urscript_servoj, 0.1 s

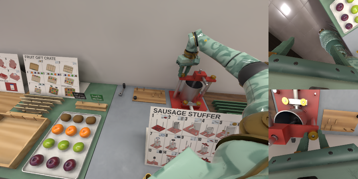R joints 62 70 -49 70 -143 119 154, 447 -575 229, -1 1 -100, 32 95 1, 28. L joints 137 96 -112 124 152 -139 84, 301 442 342, 0 0 -100, 0 -100 0, 110. Torso joints 404. Base. Camera 117 -41 626, 63 -36 -69, -49 -87 0
servoj([1.0840, 1.2275, -0.8604, 1.2298, -2.4903, 2.0744, 2.6951]) # right
rq_move(190) # right
servoj([2.3904, 1.6722, -1.9619, 2.1609, 2.6465, -2.4306, 1.4590]) # left
rq_move(0) # left
set_torso([0.404])
set_base([0.000, 0.000, 0.0000])

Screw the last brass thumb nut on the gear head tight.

servoj([1.0844, 1.2208, -0.8585, 1.2264, -2.5082, 2.0931, 2.7822]) # right
rq_move(155) # right
